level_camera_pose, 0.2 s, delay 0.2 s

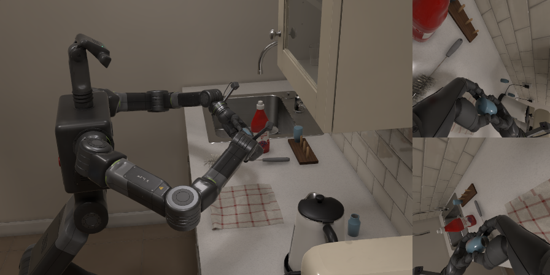R 112 774 1540, -21 0 98, 56 82 12, 30, tips 14 23 124, 24 68 125, 6 69 125, -10 43 56, -22 41 51. L 103 775 1577, 20 0 -98, -62 -77 -13, 31, tips 16 -22 124, 24 -68 126, 6 -68 125, -10 -43 56, -22 -42 51. Base. Camera 1875, -2 45 90, 100 4 0
R528694635479500598556582512030t500500500i500500500m500500500r500500500l500500500 L526694644520500402438423487031t500500500i500500500m500500500r500500500l500500500 B500500500

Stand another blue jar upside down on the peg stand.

R528694635479500598556582512016t502517496i499492498m500491497r500499501l501499501 L526694644520500402437423487016t501487498i499506499m500507498 B506558363
